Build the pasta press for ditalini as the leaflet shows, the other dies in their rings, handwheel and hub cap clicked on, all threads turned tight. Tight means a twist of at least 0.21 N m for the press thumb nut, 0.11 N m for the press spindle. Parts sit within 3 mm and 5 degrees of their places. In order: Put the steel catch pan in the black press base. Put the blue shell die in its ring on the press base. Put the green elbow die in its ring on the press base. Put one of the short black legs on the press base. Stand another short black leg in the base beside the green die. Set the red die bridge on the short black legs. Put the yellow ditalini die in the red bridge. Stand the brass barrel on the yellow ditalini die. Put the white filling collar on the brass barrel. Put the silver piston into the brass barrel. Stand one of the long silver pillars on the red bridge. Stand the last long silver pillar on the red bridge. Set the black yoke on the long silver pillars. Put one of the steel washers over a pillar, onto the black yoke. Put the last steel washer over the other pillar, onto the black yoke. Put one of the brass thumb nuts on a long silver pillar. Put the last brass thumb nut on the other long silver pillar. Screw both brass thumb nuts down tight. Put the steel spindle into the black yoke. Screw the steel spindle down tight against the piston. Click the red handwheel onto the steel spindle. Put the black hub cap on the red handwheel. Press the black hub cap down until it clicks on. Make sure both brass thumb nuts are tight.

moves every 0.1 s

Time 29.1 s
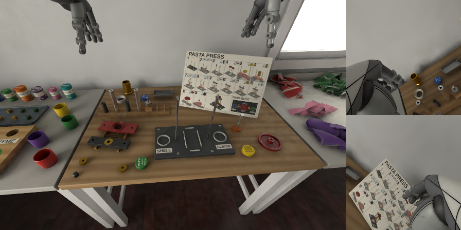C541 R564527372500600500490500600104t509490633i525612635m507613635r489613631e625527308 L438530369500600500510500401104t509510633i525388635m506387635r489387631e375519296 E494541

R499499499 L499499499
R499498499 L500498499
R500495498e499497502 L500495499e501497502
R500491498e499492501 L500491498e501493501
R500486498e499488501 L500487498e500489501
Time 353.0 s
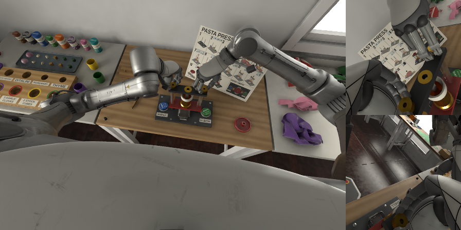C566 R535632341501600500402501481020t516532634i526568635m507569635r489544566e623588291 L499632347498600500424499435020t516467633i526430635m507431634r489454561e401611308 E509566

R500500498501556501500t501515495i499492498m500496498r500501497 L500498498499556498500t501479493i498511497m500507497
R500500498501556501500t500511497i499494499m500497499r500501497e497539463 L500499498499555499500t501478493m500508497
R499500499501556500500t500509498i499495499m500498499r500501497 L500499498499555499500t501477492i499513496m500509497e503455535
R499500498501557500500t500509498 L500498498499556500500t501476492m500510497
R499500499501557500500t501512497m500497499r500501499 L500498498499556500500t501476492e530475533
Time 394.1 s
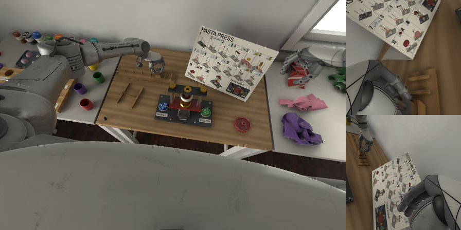C566 R609606337499600501456498590037t514524634i525577635m507578635r489543571e655540234 L476679408500600500407500464023t515471634i526432636m507432636r489457571e414584335 E509566

L499498498t502483496i499508498m500505497
L499494499t501484496r500500497
L500488499t501484496i498508498m500507498r500500497
L500481498t501484495i498509497m500507497r500500497
L499474497t501484495i498510497m500508497r500500497
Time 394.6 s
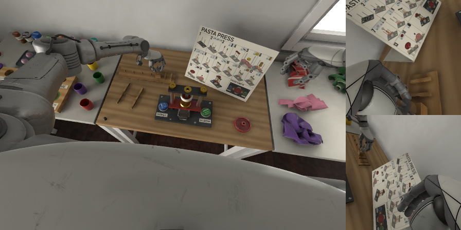C566 R609606337499600501456498590037t514524634i525577635m507578635r489543571e655540233 L476675408500600501407500464020t515468634i526432636m507432636r489457566e411581335 E509566

L502466494t502482494i498511496m499509496r500499497
L507461488t502480494i498512497m499510496r500499497e484473504
L515462477t502479494r500499497e484470504
L521464468t502479493i498512496
L523466464t502479493r500499498
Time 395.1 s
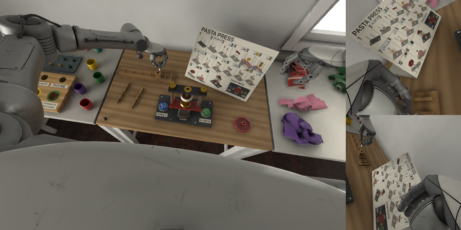C566 R609606337499600501456498590037t514524634i525577635m507578635r489543571e655540234 L482656399499600501407500464020t515468634i526433636m506432635r489455562e401567336 E509566

L524466464t502479493
L524467464t502479493r500499499
L524468464t502479493r499499499
L524469464t502479493
L524470463t502479493
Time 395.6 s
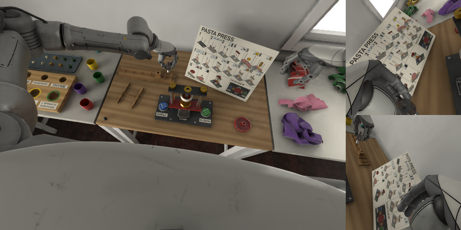C566 R609606337499600501456498590037t514524634i525577635m507578635r489543571e655540234 L495639380499600501407500464019t515468634i526433636m506432635r489454560e396562335 E509566

L524471462t502479493
L524472460t502479493
L523473460t502479493
L523475459t502479493
L524480458t502479493
